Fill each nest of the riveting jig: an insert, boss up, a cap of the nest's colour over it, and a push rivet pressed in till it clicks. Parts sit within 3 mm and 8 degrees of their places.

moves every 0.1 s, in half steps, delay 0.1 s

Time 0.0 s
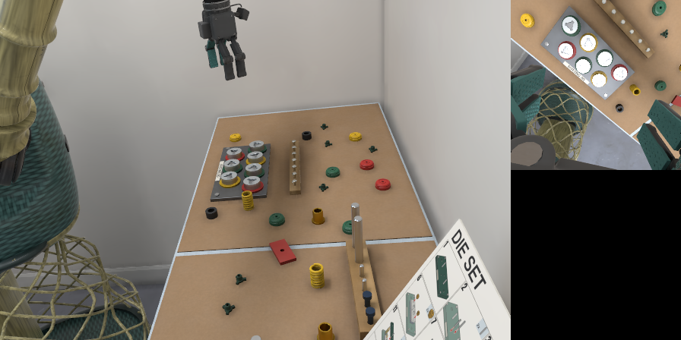C529 R469592542500600500538500407112e429498435

hold
B504500494
B514500479
B527499461
R505504497 B535498450
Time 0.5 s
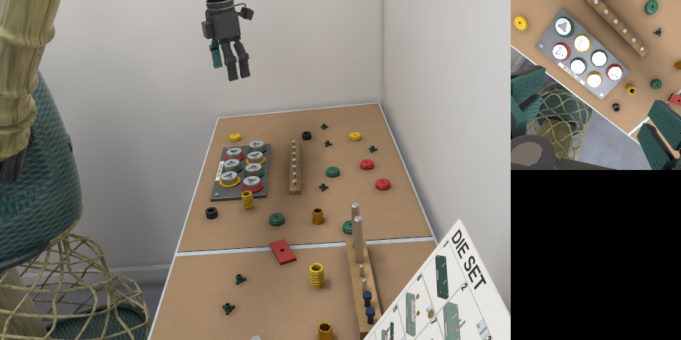C529 R473592537501600500534500406112e429497433

B536498448
B531499456
B522499470
B510500486
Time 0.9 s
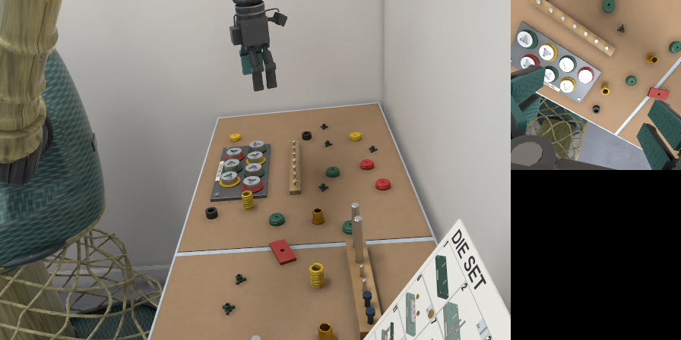C529 R490593517500600501520501402112e430498421

R497498504
hold
hold
hold
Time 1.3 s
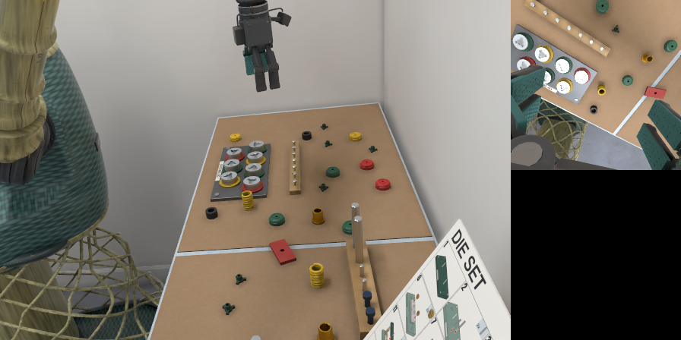C529 R490592516500600500519500402112e430498419

hold
hold
hold
hold
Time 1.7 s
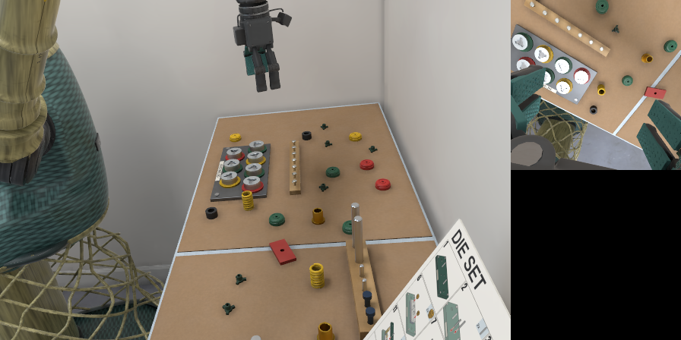C529 R491592516500600500519500402112e430498419

hold
R493514477500502500500
R489530450500506500490
R484540427500510500500e480518441
R482548413500512500477e474524430
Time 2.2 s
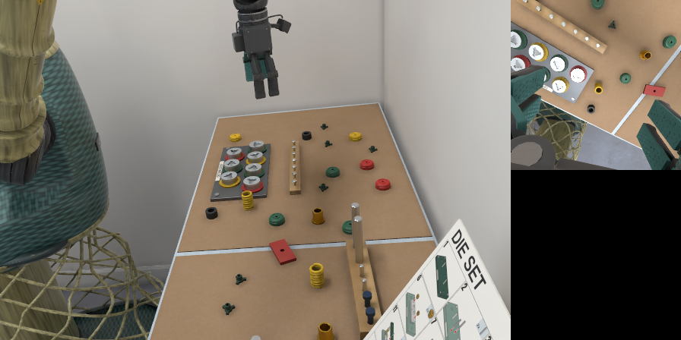C529 R489596511500600500517500401109e428499415

R480554410500512500500e471526427
R478552410500512500478e468526431
R480552410498514501500e466528432
R480552410498516501479e465532435
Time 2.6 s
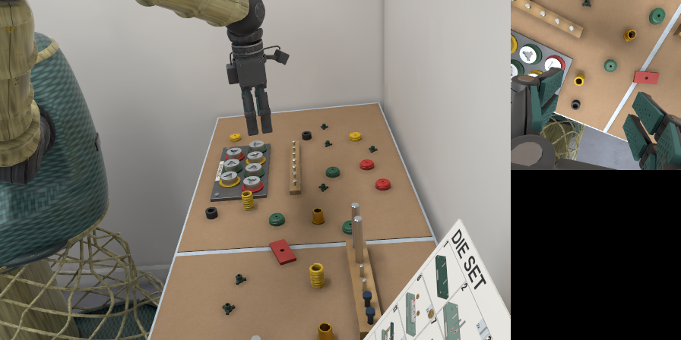C529 R485607491500600501507501400075e422505399

R480554410497516499500e463534434
R480554410497516499479e461536435
R480554410498514501500e460538437
R480554410498516501488e458540438
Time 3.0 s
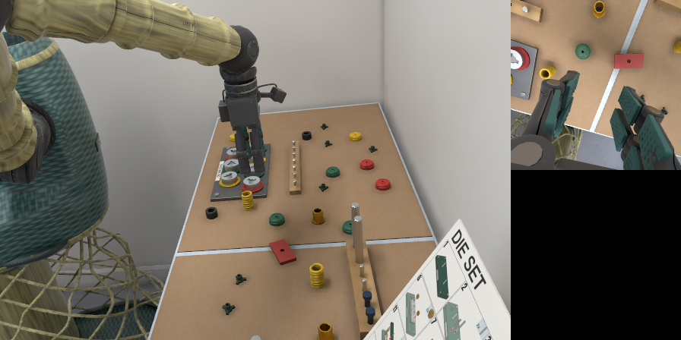C529 R481620471501600501495501400042e414513383

R482554409497516499500e456544437
R482550413497514499500e455542444
R487536437498510501500e466528463
R492518466498506501500e482522478
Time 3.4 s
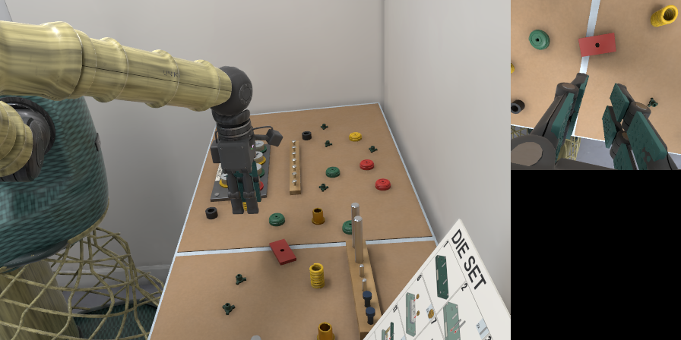C529 R476632451501600501484501401030e404524369

R497510479497504499500e490560458
R495512480497504499500e490610431
R497516475498504501500e493628432
R497514475498504501500e489624441
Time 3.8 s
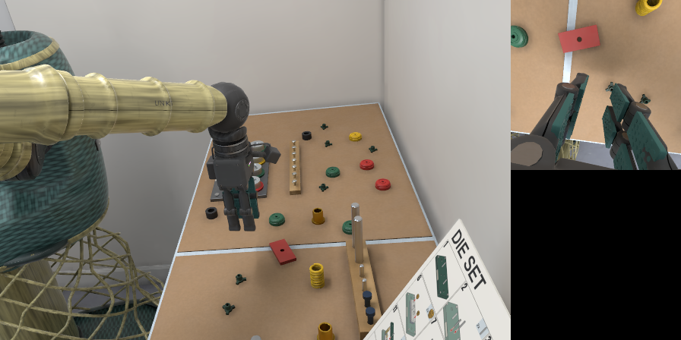C529 R474636445501600501480501402030e400538358

R497512479498504501500e489614454
R493512481500504500500e487610464
R493516477499504498500e480628463
R493520468497506499500e480644470
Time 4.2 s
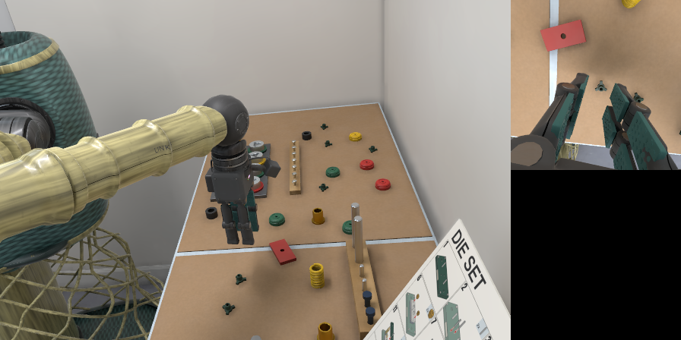C529 R473639439500600501477501403030e397565347

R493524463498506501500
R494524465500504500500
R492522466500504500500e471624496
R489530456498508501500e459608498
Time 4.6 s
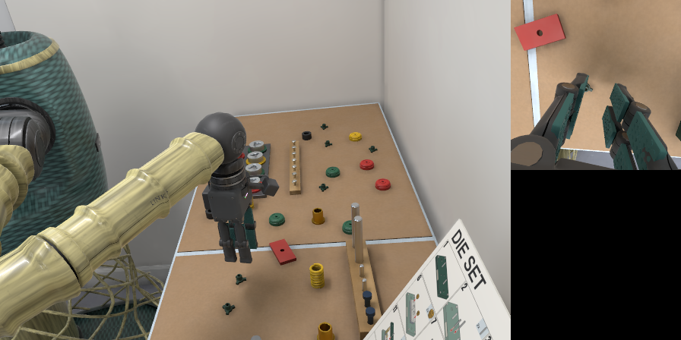C529 R472644431500600501474501404030e392599342

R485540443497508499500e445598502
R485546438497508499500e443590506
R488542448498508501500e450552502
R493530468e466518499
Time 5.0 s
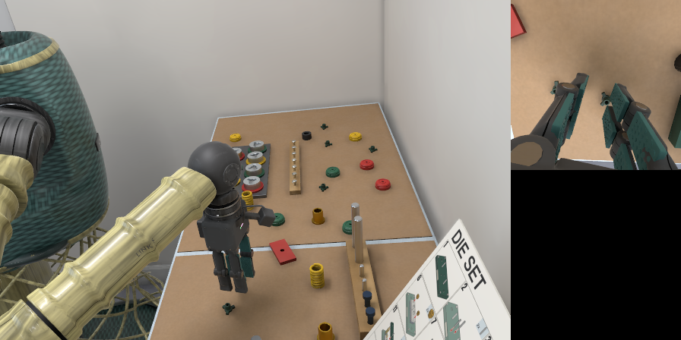C529 R469653420500600501468501405030e380623343

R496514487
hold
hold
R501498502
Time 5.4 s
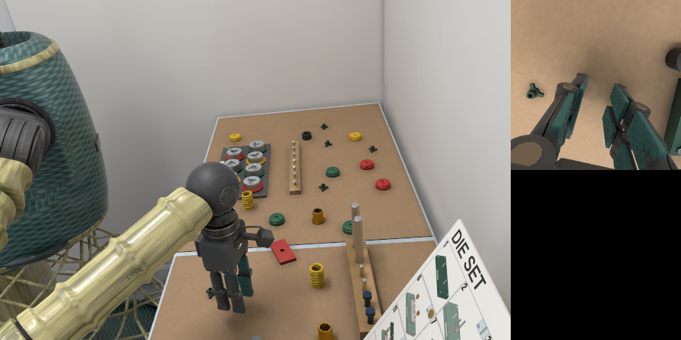C529 R468657415500600501466501406030e376626343

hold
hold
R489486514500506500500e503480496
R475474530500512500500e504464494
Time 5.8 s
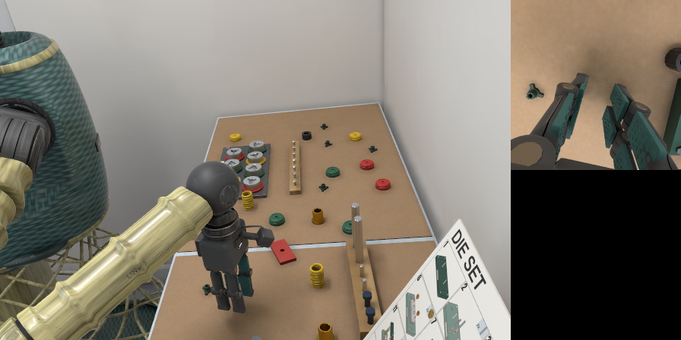C529 R468657415500600501466501406030e376626343

R459482547497518499500e499454489
R451498558500522500500e502468495
R460512546500518500500e501488497
R478520527500512500500
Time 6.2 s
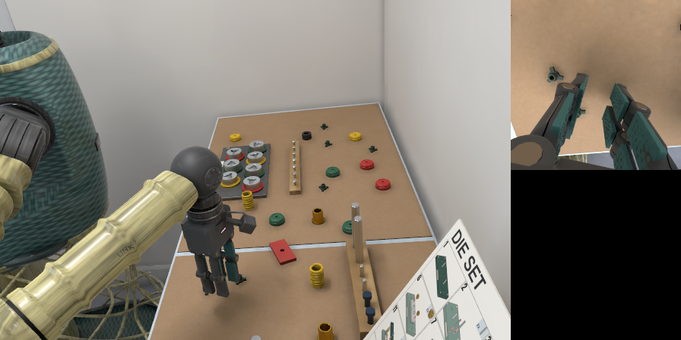C529 R460654424500600500454500411030e376618341

R488514512
R496504504
hold
hold
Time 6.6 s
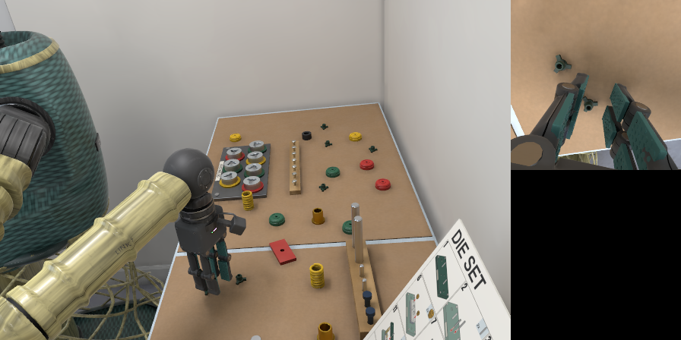C529 R457657428501600500449500414030e376617341

R496510506501500502488
R493520512
R494522510
R497520504
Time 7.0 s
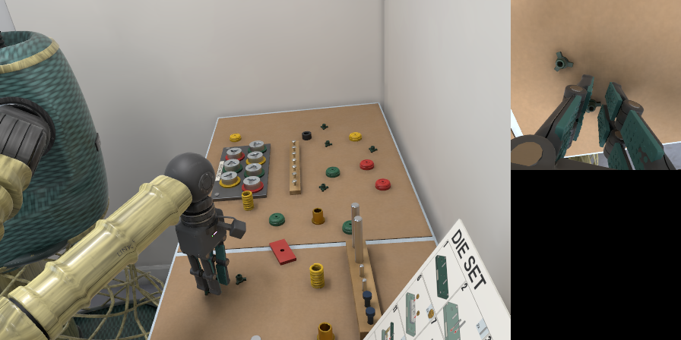C529 R456660429500600500450500414018e376617341

R498518501
R500512500
R500506500
hold
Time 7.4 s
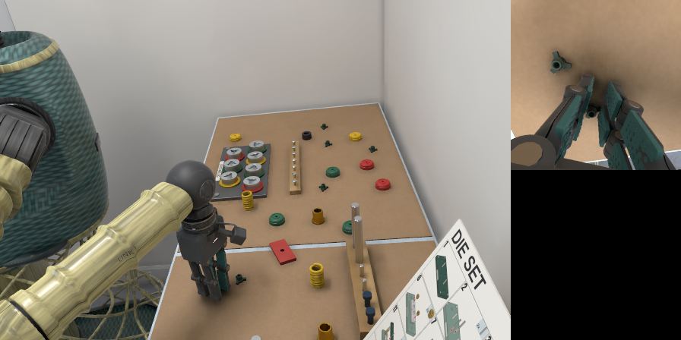C529 R456663429500600500450500414018e376617341

hold
R498500501500500500482
hold
hold
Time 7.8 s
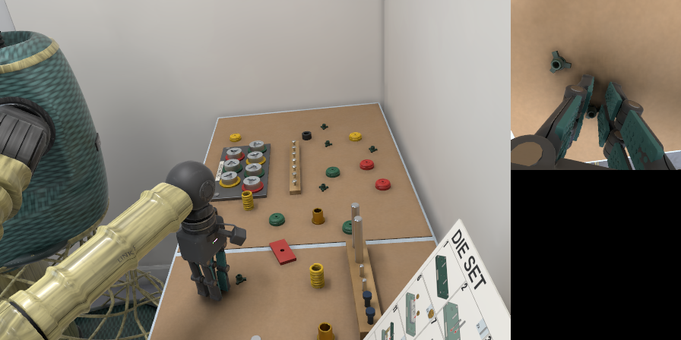C529 R456663429500600500449500414012e375617341

hold
R501498502
hold
hold
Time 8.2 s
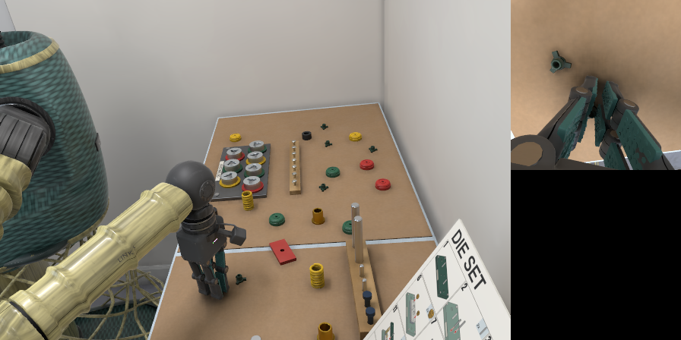C529 R456663429500600500450500414010e375617341

hold
R500488500
R501476506
R503466532500494500500
R506460562500488500500
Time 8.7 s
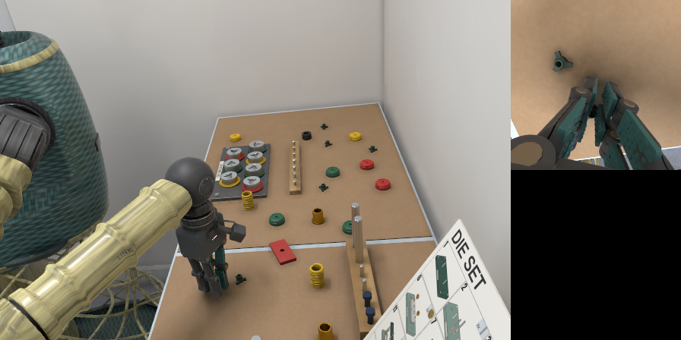C529 R456661430500600500449500414010e376616341

R506464575500486500500
R507472577500486500500
R507478577502486499500
R509480585503484501500e593388539
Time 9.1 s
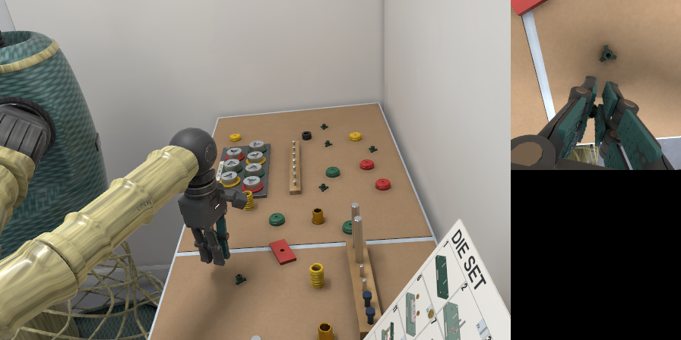C529 R457653444500600499458499409010e394593343

R509480591503482501500
R509482596503480501500
R509484596503480501500
R509484600502478499500e598412585
